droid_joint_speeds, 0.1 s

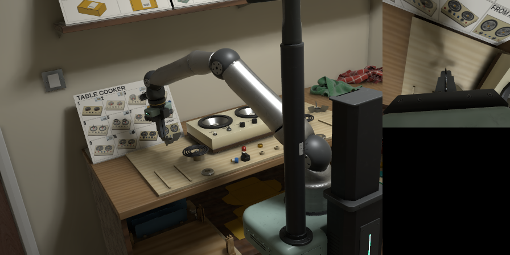R joints -24 42 -2 67 1 70 -1, 626 246 100, 0 0 -100, 39 -92 0, 2. Torso joints 461. Base. Camera -784 740 690, 85 -38 -36, -44 -89 -11

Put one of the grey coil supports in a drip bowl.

[0.26, -0.14, -0.11, 0.09, 0.06, 0.08, 0.05, 1.00, 0.000, 0.000, 0.000, 0.00]
